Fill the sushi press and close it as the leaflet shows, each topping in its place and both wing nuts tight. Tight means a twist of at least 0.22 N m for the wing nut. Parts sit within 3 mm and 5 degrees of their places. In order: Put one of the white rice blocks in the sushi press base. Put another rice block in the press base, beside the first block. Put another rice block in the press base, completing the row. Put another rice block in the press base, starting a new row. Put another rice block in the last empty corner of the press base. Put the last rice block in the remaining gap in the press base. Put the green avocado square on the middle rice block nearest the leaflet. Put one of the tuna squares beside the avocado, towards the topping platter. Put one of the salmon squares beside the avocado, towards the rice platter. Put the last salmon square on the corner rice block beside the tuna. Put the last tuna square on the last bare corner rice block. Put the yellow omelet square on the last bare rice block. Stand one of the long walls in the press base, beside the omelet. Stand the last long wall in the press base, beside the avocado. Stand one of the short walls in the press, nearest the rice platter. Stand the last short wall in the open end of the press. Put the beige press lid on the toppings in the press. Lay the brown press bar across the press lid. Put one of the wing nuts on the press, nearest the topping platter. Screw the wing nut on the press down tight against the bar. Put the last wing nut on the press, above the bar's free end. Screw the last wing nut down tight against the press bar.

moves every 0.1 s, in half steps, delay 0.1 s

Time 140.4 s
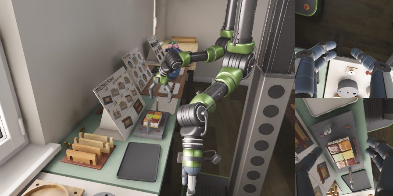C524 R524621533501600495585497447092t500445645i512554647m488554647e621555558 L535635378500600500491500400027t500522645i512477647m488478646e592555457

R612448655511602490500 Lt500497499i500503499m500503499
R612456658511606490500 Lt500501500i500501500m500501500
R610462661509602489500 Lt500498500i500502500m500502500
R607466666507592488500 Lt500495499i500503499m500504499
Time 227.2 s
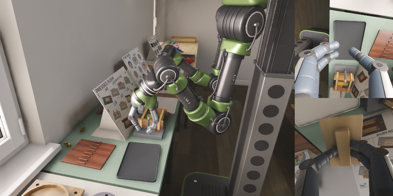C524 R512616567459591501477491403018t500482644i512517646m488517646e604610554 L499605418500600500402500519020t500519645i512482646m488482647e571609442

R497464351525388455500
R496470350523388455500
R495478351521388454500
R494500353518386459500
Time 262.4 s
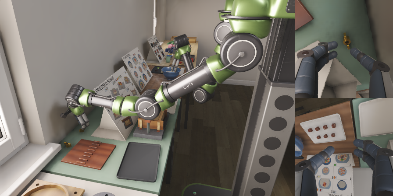C524 R550604610483595525462517409039t500471645i512528646m488528646e587625546 L416647494510597522431491572025t500522646i512479646m488479647e505593443

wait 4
L502498497
hold
L502496497
hold
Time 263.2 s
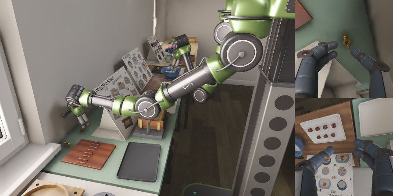C524 R550604610483595525462517409039t500471645i512528646m488528646e587625546 L416647494510597522431491572025t500522646i512479646m488479647e505593443

hold
hold
L495516501500496493500
L489530503499492486500
L489540503
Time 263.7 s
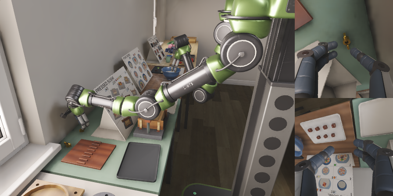C524 R550604610483595525462517409039t500471645i512528646m488528646e587625546 L416648494512597522430492571025t500522646i512479646m488479647e503589444

L496540500
L501530498499498497500
hold
hold
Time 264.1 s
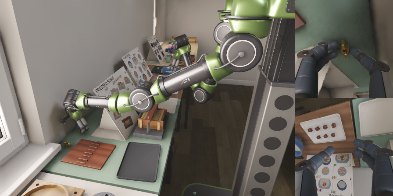C524 R550604610483595525462517409039t500471645i512528646m488528646e587625546 L414654495516596523428496569025t500522646i512479646m488479647e499584445

hold
hold
Li500500501
Lt500496500i500503501m500505500
Lt500495500i500504501m500506500
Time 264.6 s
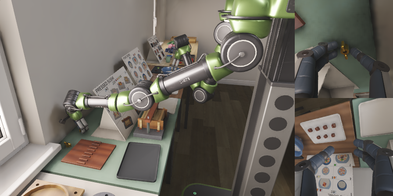C524 R550604610483595525462517409039t500471645i512528646m488528646e587625545 L414654495516596522428496569025t500522646i512479646m488479647e499584445

Lt500495500i500505500m500506500
Lt500495500i500505500m500506500
Lt500495500i500505500m500506500
Lt500495500i500505500m500506500
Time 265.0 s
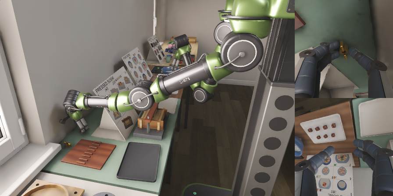C524 R550604610483595525462517409039t500471645i512528646m488528646e587625545 L414654495516596522428496569014t500516646i512483646m488486647e499583445

Lt500499499i500500501m500502499
Lt500494497i500504498m500505497
Lt500489495i500507497m500509496
Lt500486494i500510496m500511495
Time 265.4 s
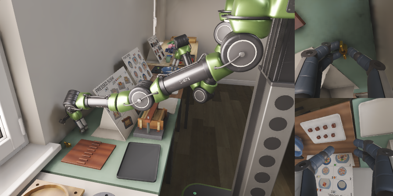C524 R550604610483595525462517409039t500471645i512528646m488528646e587625546 L414654495516596522428496569010t500514645i512485646m488488647e499584445

L504500498
L505490496
L506480494
L507468488
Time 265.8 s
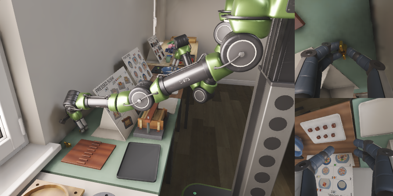C524 R550604610483595525462517409039t500471645i512528646m488528646e587625546 L414654494516596522428496569008t500513644i512485646m488489646e500585444

L509464485
L509472485
hold
hold
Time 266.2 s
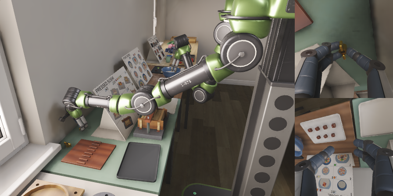C524 R550604610483595525462517409039t500471645i512528646m488528646e587625546 L415650493516596522428496569008t500513644i512485646m488489646e502589443

hold
hold
hold
L522488476502504501500
L545478453503508502500
